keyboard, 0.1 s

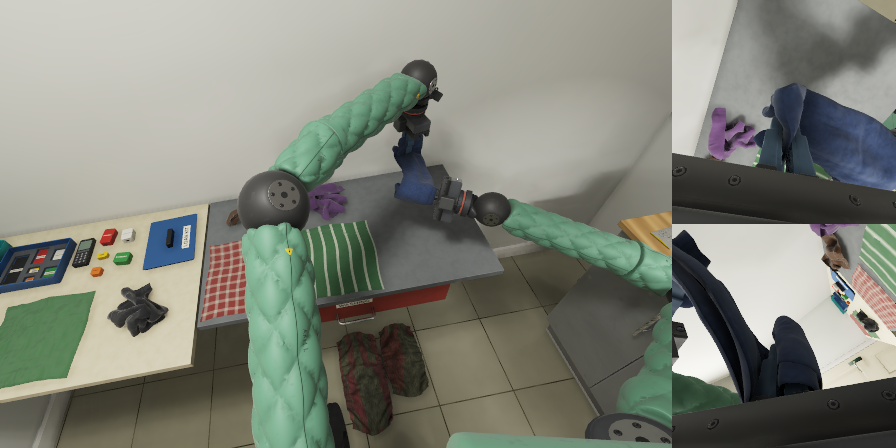R 153 654 671, -94 -6 33, -21 87 -44, 4. L 157 614 811, -4 100 8, 39 9 -92, 6. Base. Camera 1645, -6 75 65, 100 7 0

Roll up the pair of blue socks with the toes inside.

R> i5 l2 x4 L> s2 x2
